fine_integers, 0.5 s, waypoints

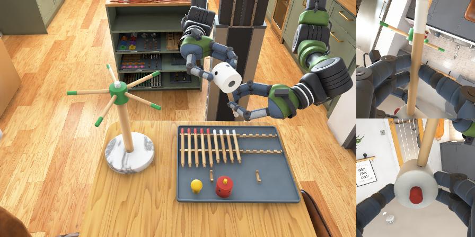R 691 -188 1396, 88 46 -5, -46 88 8, 42, tips 0 -31 145, 12 29 146, -12 29 146. L 684 -141 1302, -28 -93 -25, 93 -20 -30, 5, tips 0 11 143, 12 -12 145, -12 -12 146. Base. Camera 1234 -270 1762, -72 -2 -69, -3 100 0
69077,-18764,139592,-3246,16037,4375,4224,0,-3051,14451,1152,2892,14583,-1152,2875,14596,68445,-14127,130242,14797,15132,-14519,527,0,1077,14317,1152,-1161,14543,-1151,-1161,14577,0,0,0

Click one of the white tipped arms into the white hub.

68975,-18611,139057,-3269,16114,4435,2738,0,-61,13411,1152,402,13735,-1151,363,13742,68627,-14444,130933,14689,15058,-14639,0,0,-1320,12919,1151,997,13484,-1152,1106,13423,18,-18,-5
